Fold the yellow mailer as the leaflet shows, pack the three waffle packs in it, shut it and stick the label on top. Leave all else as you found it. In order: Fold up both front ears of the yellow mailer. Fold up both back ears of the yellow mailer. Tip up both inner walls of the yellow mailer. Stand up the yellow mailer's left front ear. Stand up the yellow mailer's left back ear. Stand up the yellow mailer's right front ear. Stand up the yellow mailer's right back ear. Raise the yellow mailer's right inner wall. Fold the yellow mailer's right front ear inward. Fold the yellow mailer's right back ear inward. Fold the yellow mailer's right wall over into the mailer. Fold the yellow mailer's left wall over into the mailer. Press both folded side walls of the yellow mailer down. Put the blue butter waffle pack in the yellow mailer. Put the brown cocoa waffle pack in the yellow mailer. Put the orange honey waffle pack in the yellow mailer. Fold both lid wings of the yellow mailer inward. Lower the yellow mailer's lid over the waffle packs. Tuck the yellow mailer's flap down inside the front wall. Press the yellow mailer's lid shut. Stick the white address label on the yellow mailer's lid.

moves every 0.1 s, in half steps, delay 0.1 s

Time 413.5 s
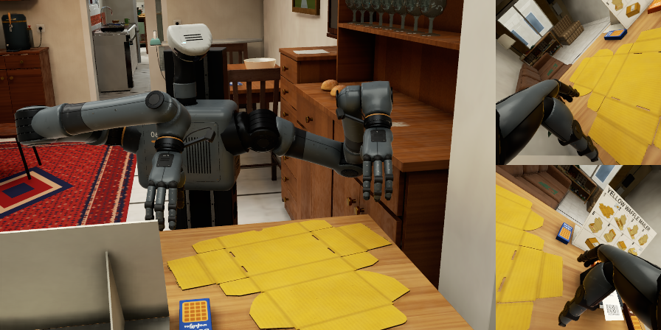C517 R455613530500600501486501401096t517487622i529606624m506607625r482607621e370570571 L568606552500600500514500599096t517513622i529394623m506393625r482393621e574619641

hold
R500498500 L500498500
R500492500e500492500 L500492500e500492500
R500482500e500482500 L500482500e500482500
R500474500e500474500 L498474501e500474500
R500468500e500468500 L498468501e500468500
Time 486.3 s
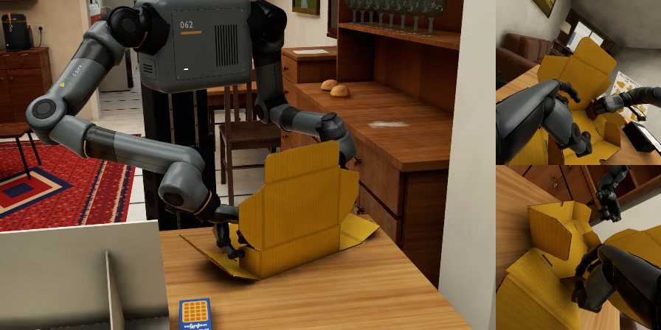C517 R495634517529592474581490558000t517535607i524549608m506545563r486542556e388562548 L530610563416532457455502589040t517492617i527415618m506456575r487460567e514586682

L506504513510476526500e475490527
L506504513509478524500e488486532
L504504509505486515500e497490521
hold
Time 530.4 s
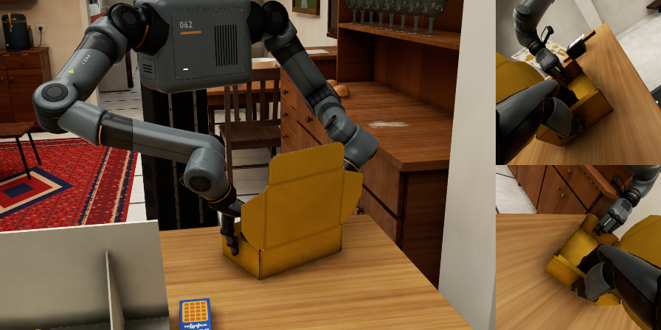C517 R491633524493600495583508555003t517537623i524557624m506557624r486543556e397553536 L538631556480597486582524552009t517466622i525440623m506440623r486456557e554577658

L508500503484498532500t501493498i500501500m500501500
L505500502490498520500i500503500m500503500
R499512503 L503500501495498509500t501493499m500503499
Lt501494499
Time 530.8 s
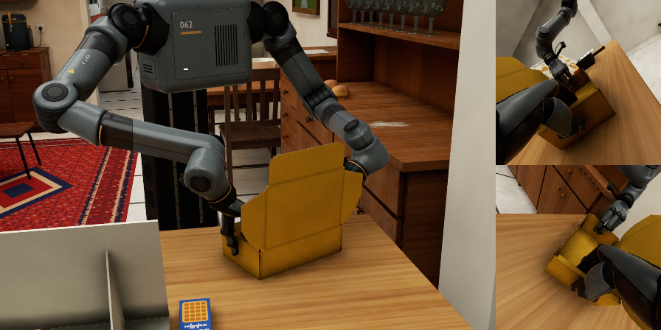C517 R491633524493600495583508555003t517537623i524557624m506557624r486543556e397553536 L539630556470593479578537551010t517466623i525440624m506440624r486457557e553578659

Lm500504498
R498512501 L502502499501500502500
hold
L499502498t502487496i499508498m500508497r500501501
L499502498502500499500t503476491i499513495m500513494
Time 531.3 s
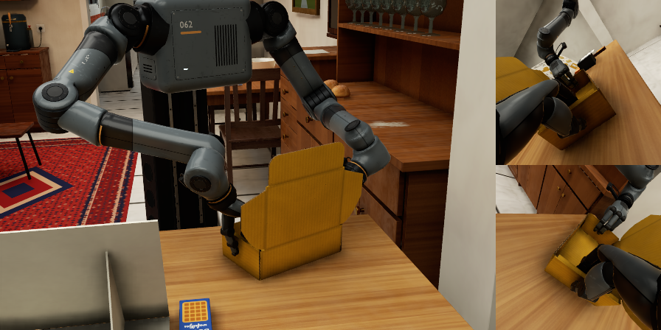C517 R491633524493600495583508555003t517537623i524557624m506557624r486543556e397553536 L539630556469593479578537551009t517465623i525440624m506440624r486457557e553578659

L496508497503500496500t505470486i499516493m500515492
L496518495503500496500
L493522494507500492500t505470486i499515494m500514492r500499499
R501512502 L490524493515500484500t504470486i499513495m500512494
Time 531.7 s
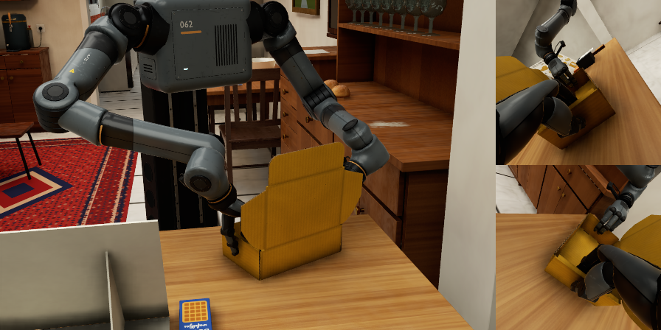C517 R491633524493600495583509555003t517537623i524557624m506557624r486543556e398553535 L539631557472594480579534551004t517463622i524443623m506443623r487458557e553578659

R500512500 L487526491520500477500
L487526491521500475500
L487526491521500475500
L487526491521500475500
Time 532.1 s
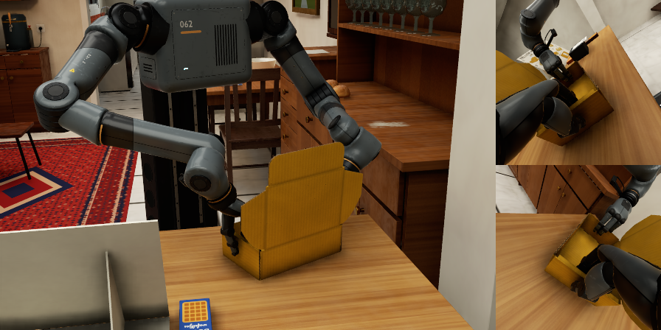C517 R491633524493600495583509555003t517537623i524557624m506557624r486543556e398553535 L538631556490599491583513555003t516463622i524444623m506443622r486457555e555576657

L489524492518500481500
hold
hold
L496524495503500501500
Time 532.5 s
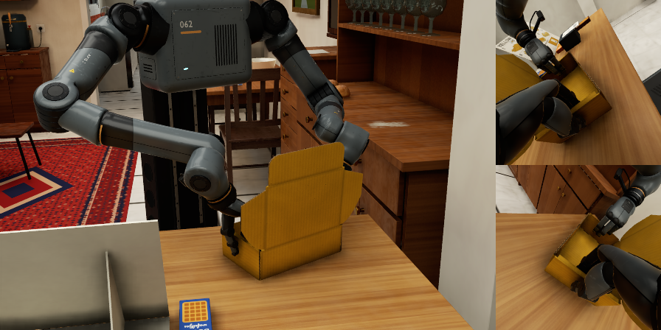C517 R491633524493600495583509555003t517537623i524557624m506557624r486543556e398553536 L538631556502600500583499555003t516464623i524445623m506445621r486457556e556576654

hold
R501512502
hold
L496524497
L497520499497500508500t504474489i499508497m500506498
L502514499490500520500t503480492i500505498m500504499
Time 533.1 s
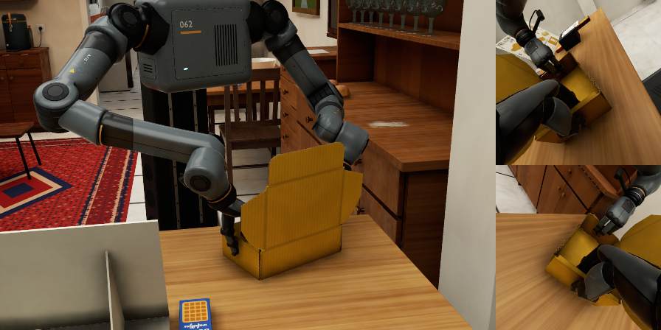C517 R491633524493600495583509555003t517537623i524557624m506557624r486543556e398553536 L538631556500600499583500555003t516465623i524445623m506445621r486457556e556576654

L505508502485500529500t502484495i500503499m500502500
L506504504482500533500t502486496i500502499m500501500
L505500502481500531500t502489497
L505500502481500531500t502491497i500503499
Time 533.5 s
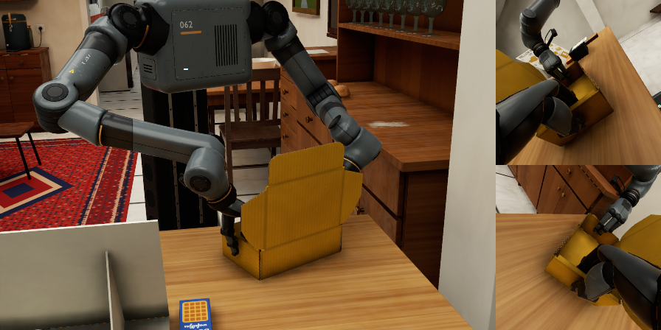C517 R491633524493600495583508555003t517537623i524557624m506557624r486543556e397553536 L539631556480597486581525553005t516464623i524443623m506442623r486457557e555577659

L505500502485500525500t501492498i500503499
L502500499493500514500t501493498m500503499
Lt501494498i500503499
hold
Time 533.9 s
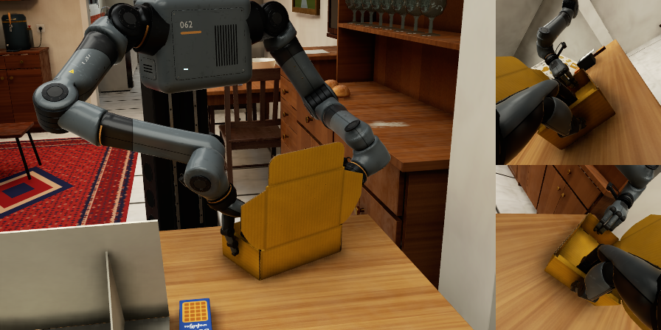C517 R491633524493600495583509555003t517537623i524557624m506557624r486543556e397553536 L539630557469593480577537551007t516465623i525442624m506442624r486457556e553578659

hold
L499508498
L499514498t501494499
L499520498i500502500m500502499
L499526498
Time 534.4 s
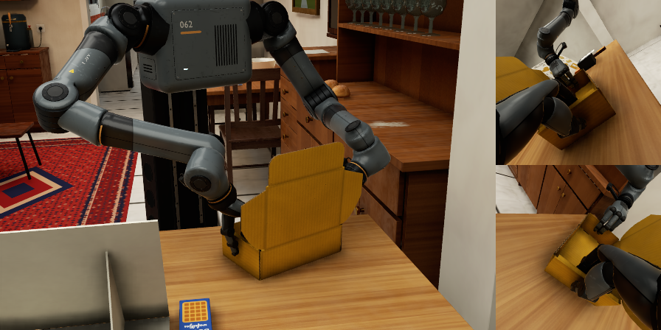C517 R491633524493600495583509555003t517537623i524557624m506557624r486543556e398553536 L539630556469593479577538551007t517465623i525442624m506442624r486457556e553578659

L497532499t501493498m500501499
L497536499
R500512500 L496536497
L496532497505500502500
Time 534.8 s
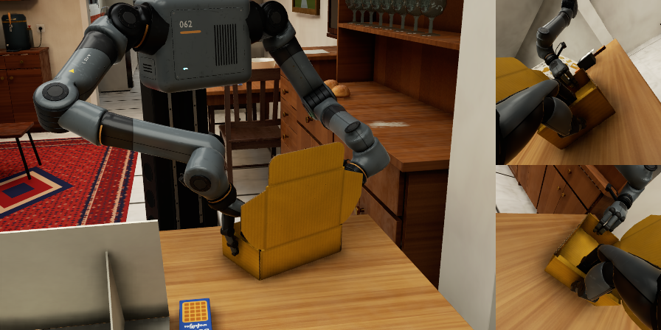C517 R491633524493600495583509555003t517537623i524557624m506557624r486543556e398553535 L539631556470592477578538550007t517465623i525442624m506441623r486456557e553578659

hold
hold
hold
R499508503t503520492i500494498m500495498 L496526497t500497500i500501500m500501500
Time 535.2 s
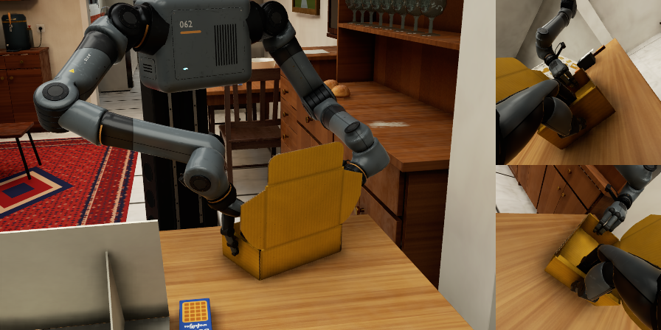C517 R491633524493600495583509555003t517537623i524557624m506557624r486543556e398553536 L539631556470592476578538550007t517465623i525442624m506441623r486456557e553578659

R499504503t500499500i500499500m500499500 L496518497t500499500i500501500m500500501r500500501
R501500502i500501500m500501500 L498510496t500501500i500499500m500499500r500500501
R500496500t500499500i500502500m500502500 L499504498t500501500i500498500m500498500r500500501
R501492502t500500499i500502500m500503500 L500496500t500502500i500497500m500497500r500500499
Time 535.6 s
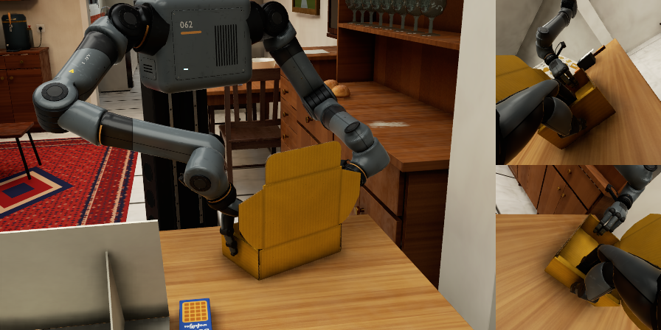C517 R491633525492600495583509555008t517534623i525558624m506558624r486543556e397552536 L539631556469593478578538550010t517467623i525441625m506440624r486456558e553578659

R501490502t500499499i500503500m500503500 L500492500t500502500i500497500m500497500r500500499
R501492502t501492500i501508500m500508500r500498504 L500492500t500509500i501490500m500491500r500502503
Rt501485500i501514500m500513500r500497506 Lt500517499i501485500m500486500r500503506
R503500501t500482500i502517500m500517500r500498507 L503498501t500517500i502484500m500484501r500502507
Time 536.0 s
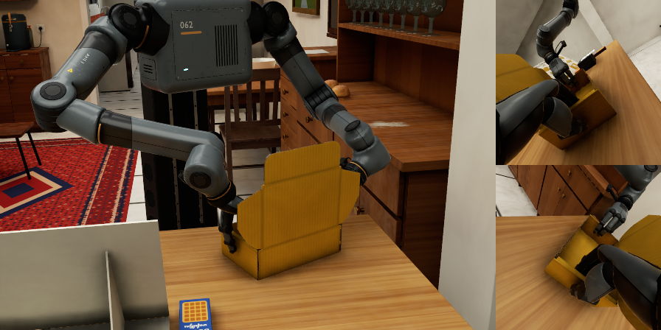C517 R491631525492600495583509555018t517529623i525564624m506564624r487542558e396552535 L538630556469593479578538551022t517473624i525434625m506434624r487458559e553578659

Rt500487500i501513500m500513500r500499506 Lt500511500i501489500r500501505
Rr500500504 Lr500501504
R497500499r500500503 Lt500501500
hold
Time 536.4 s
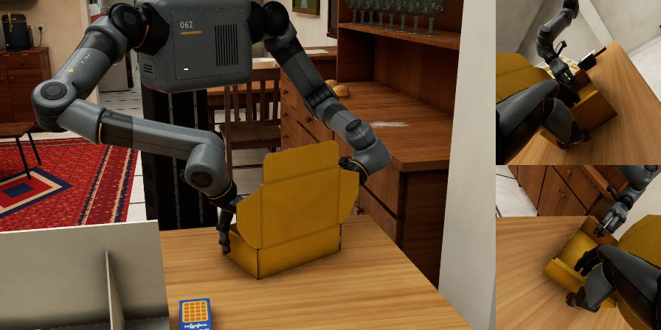C517 R491631525492600495583509555049t517514623i526579624m506579624r487540565e397552535 L539630556469593479577538551050t517487623i527420625m506420625r487460566e553578659

R500500500
hold
hold
hold
hold
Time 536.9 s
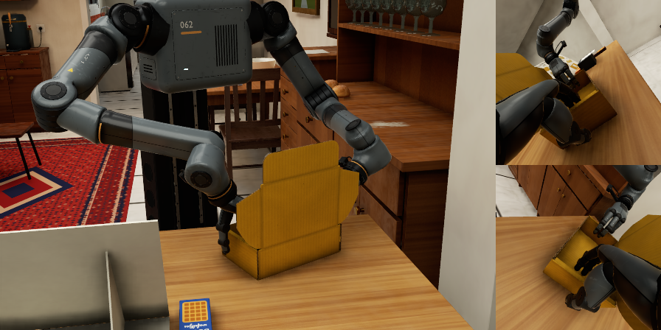C517 R491631525492600495583509555050t517513623i527579624m506580624r487540566e397552535 L539630556469593479577538551050t517487623i527420625m506420625r487460566e553578659

R498500501 L498500501
hold
R499500503 L498500501
hold
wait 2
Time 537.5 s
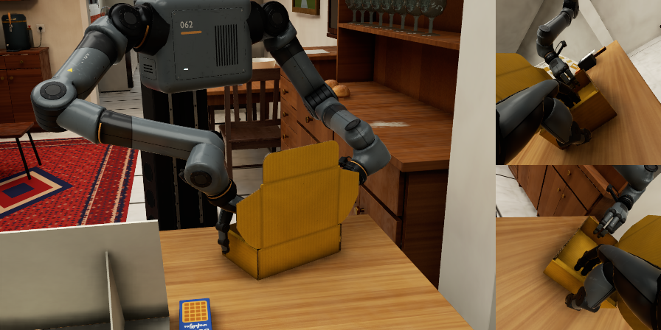C517 R491631525492600495583509555050t517513623i527579624m506580624r487540566e396552535 L539630556469593479577537551050t517487623i527420625m506420625r487460566e553578659

R496476497507502488500 L498474501502500495500
R492450497515502475500 L496448500507500490500
R488438499520500471500 L493438499507500488500
R494442501520500471500 L490440498507500488500
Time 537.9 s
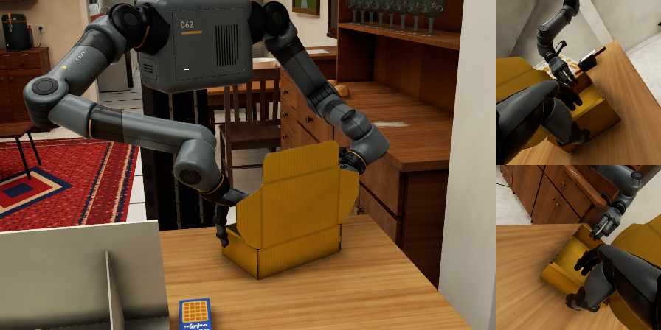C517 R490621525509599506583489555050t517513623i527579624m506580624r487540566e390549537 L538619556476596484580529552050t517487623i527420625m506420625r487460566e556576661

R517456512518500476500 L473454484507500490500
R538474524512500483500e505508502 L459474473506500493500
R537498522507500490500e514512498 L462498476
R525518515 L475516485
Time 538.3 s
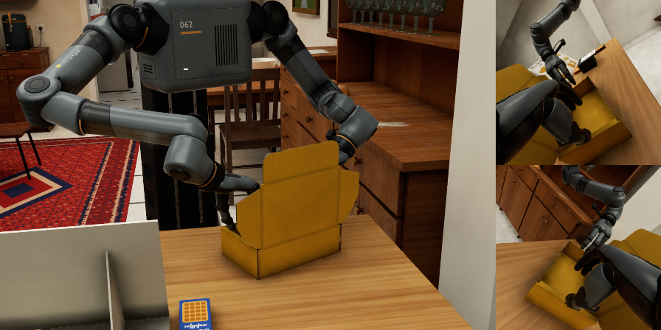C517 R496617529520597513581476553050t517513623i527579624m506580624r487540566e390550538 L531615552480597487581524553050t517487623i527420625m506420625r487460566e557575657

R511526508 L488524493
R503524505 L496522497
R498514501 L499516503
Rt499498501
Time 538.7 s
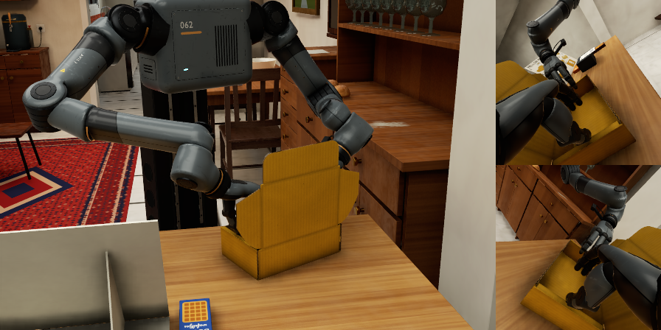C517 R497621530520597513581476553047t517516623i527579624m506580624r487540566e392552538 L530619552480597487581524553048t516485623i527420625m506420625r487460566e556576656

hold
Rt499496501
R499506498t499494500 L502504499t501503501
R499510498t499494500 L502508499
R499516498t499493500 L502514499t500504501
R499522498t499492500 L502518499t500505500
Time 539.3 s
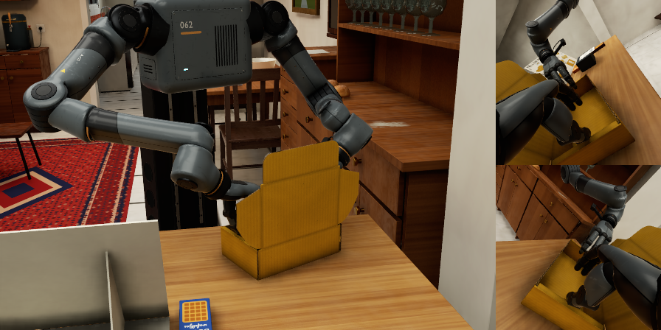C517 R498621531520597513581476553046t517517623i527579624m506580624r487540566e392553538 L530620551480597487581524553047t517483624i527420625m506420625r487460566e555577656

R496524497 L503520501t500507500
R496522495t500489501 L503520501t500508500
R493524494t500488501 L503522501t499510500
R493522494t500486501 L505520502t499512500
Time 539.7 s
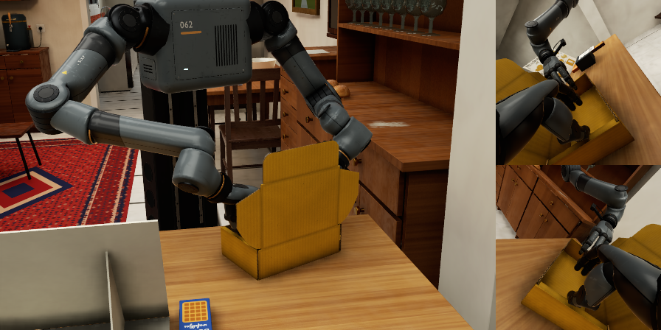C517 R498624531520597513581476553043t517520623i527579624m506580624r487540566e393554538 L529622551480597486581524553043t517480623i527420625m506420625r487460566e555577655

Rt500484500 Lt499514500
Rt500481500 Lt500515500
Rt500480500 Lt500517500
Rt500478499 Lt499518500
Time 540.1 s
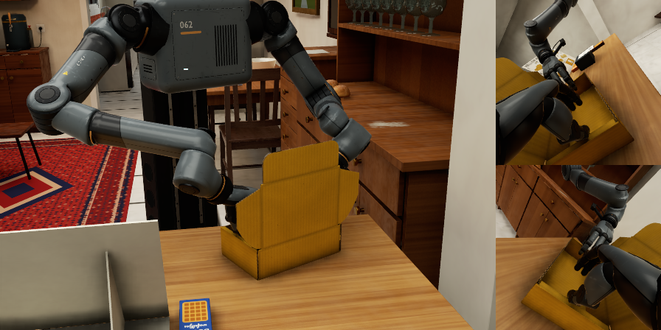C517 R498624531520597513581476554043t517520623i527579624m506580624r487540566e393554538 L529622551480597486581524553043t517480623i527420625m506420625r487460566e555577655

Rt500477499 L508514503t499520500
R490508493t500476499 L508506503t499521500
R489486492t500476499 L510484502t500521499
R489460490t500470497i501506500m500506500 L511458504t500523499i500499500m500498500e505494506
R487442491501502502500t500470496 L511438506502500499500t500527497i501494500m500494500
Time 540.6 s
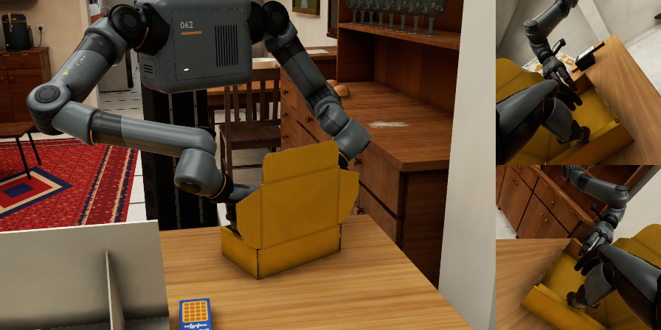C517 R498620531520597514581476553051t518513624i527581624m506581624r487540566e392552538 L529618551479597487581525553048t518485623i527420625m506420625r487460566e555577656

R479440488496502506500t499471496 L519438513504500494500t499528497
R461456474488500517500t499473496i500502500 L540456525509500482500t498530496
R457472469486500522500t499488498 L547474529514500478500t499517497
R475488483492500515500t499511502 L527488516511500486500t500490501
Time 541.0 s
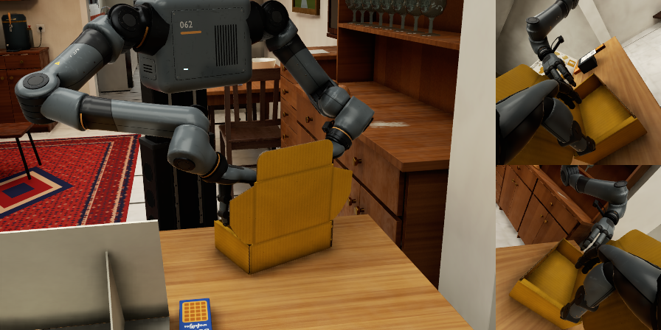C517 R493610527513599508583485554081t517487620i527585624m506585624r487540566e388544536 L534609555487599491583515554079t517510621i527414625m506415625r487460566e560572657

Rt500517503 Lt500483503
Rt500516502 Lt500485502
R500500500
hold
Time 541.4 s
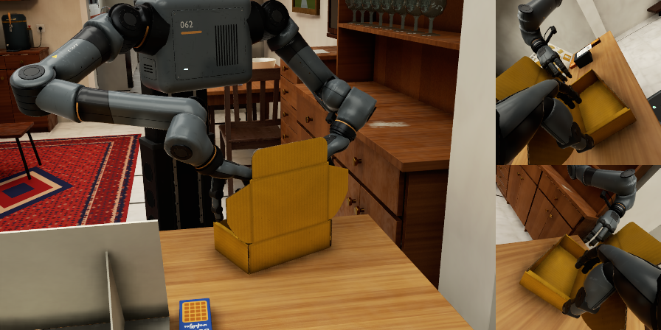C517 R491610526509599506583490554064t517505623i527586624m506585624r487540566e387543536 L536608556491599495583510555064t517495623i527414625m506415625r487460566e561572657

Lt500502501i500496501m500497500r500500502
Lt500509501i501491501m500491501r501502516
Lt500515499i501484499m500485500r499483544
Lt500516498i501485499m500483500r497451552
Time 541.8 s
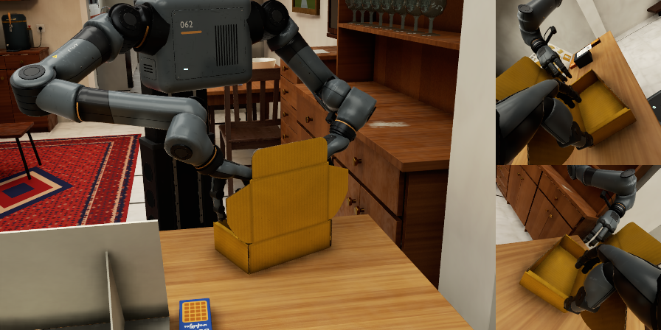C517 R491610526509599506583490554062t517507624i527586624m506585624r487540566e387543536 L536608556491599495583510555080t517502624i528405625m506406626r487461587e561572657

Li501492499m500487499r495437535
Li500495499r496450511
Lr498477499
Lr499490498
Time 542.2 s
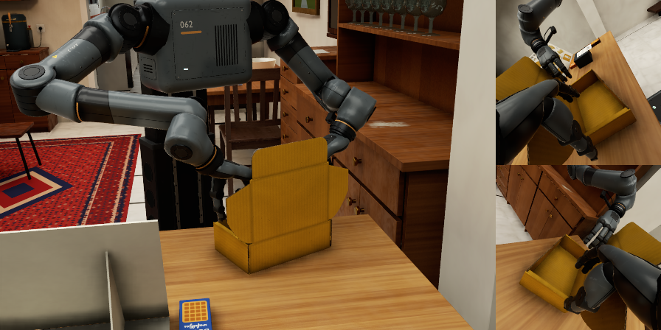C517 R491610526509599506583490554062t517507624i527586624m506585624r487540566e387543536 L536608556491599495583510555096t516512622i529395624m506393625r483399622e561572657

hold
hold
Rt500499500i500502500m500501500
Rt500494500i501508501m500505501r500499508
Rt500487500i501511501m500512501r500503529
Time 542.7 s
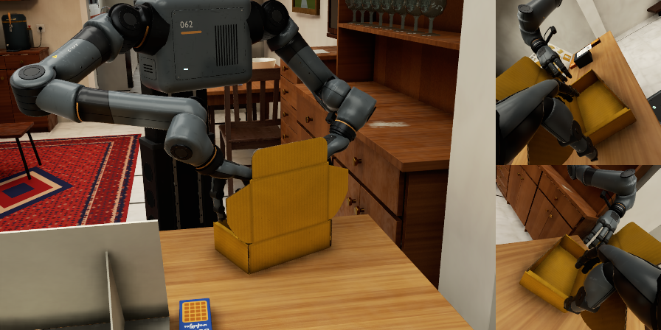C517 R491610526509599506583490554066t517506624i527589625m506587624r487540568e387543536 L536608556491599494583510555096t516513622i529394623m506393625r482393621e561572657

Rt500483499i502516499m500517501r498531551
Rt500486498i501510499m500516500r496558545
Ri501508498m500510499r495557524
Rr497538503
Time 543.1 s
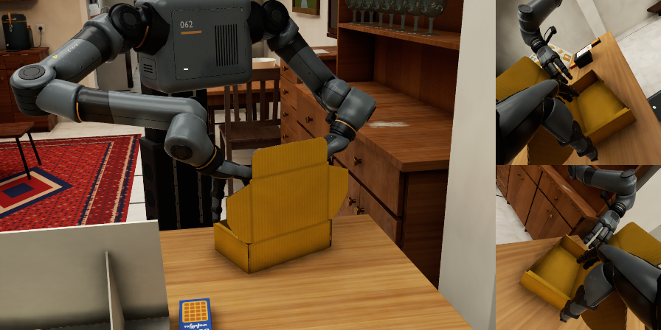C517 R491610526509599506583490554096t517489622i529604624m506605625r484580622e387543536 L536608556491599495583510555096t516513622i529394623m506393625r482393621e561572657

Rr498517498
hold
Rr500503499
hold
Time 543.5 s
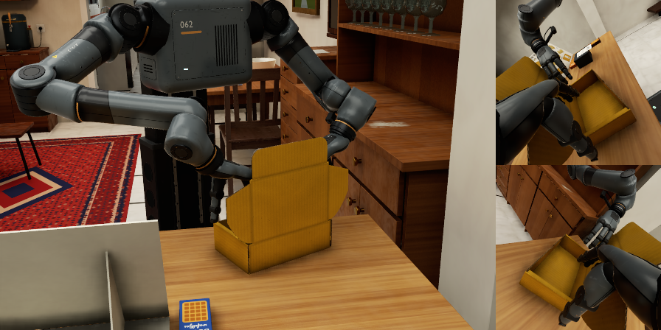C517 R491610526509599506583490554096t516487622i529605624m506607624r482606621e387543536 L536608556491599495583510555096t516513622i529394623m506393625r482393621e561572657

R485496505t500511502i499494501m500494500r500495500 L500496515t500489502i499509501m500506500r501506500
R457488516i499489501m500488500r501489500 L502486543501498502500t500483502i499515501m500511500r501511500
R431486508496506502500i499490500m500488500r501488500e441452521 L514476558502490508500t500484501i499514501m500512500r501512500
R416492480494514501500t500505500i500500499m500495500r500495500e437440525 L532468549503478516500t500489500i499512500m500512500r501512500
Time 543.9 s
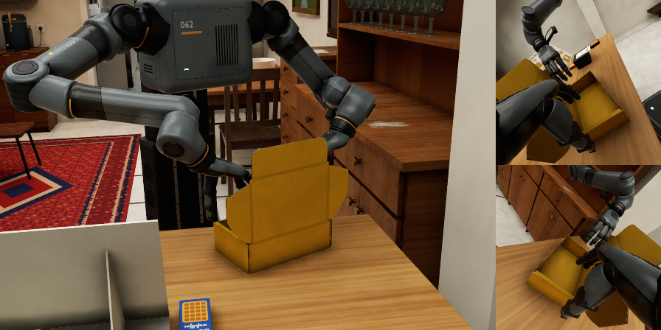C517 R483608527508600505584491553081t517498624i528593626m506596624r483596621e380538538 L538605563489599495581512557076t517497624i528408625m506403625r483403621e561571665

R410496454492520502500i500500499m500497500r500497500 L545468534507472519500t500490500i499512500m500512500r501512500
R413500441492522502500t500502500 L549470525507470521500t500487500i499511500m500512500r501512500
R425502429492522502500t500509501i500493500m500496500 L549470525507470521500t500487500i499511500m500512500r501512500
R443502416490524502500t500500499i500501500m500499500 L548470528507470521500t500490500i499512500m500512500r501512500
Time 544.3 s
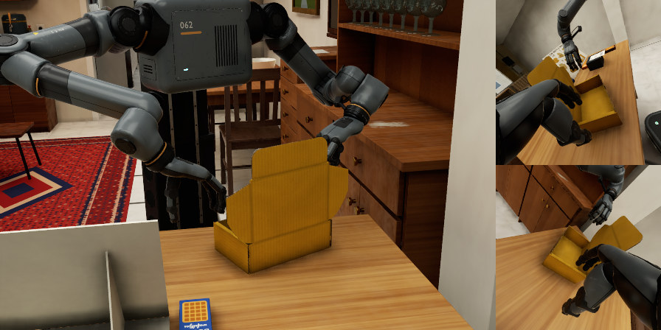C517 R463608512507600496593495537071t517504624i528591625m506593624r483594621e369525544 L548597571474596495562521576044t517482624i526423625m506420625r484420621e561569675

R470500408490524502500t500498499i500501500 L548468526507470521500t500491500i499507500m500512500r501512500
R498500402491524504500t500496499i500501500 L544470524507470521500t500498500i499506500m500510500r501507500
R523500399491522504500t500498500 L541474516507470521500t500497500m500505500r500505500
R537502399490520502500e543536469 L537478509507470521500t500498499i500503499m500500499r500503500
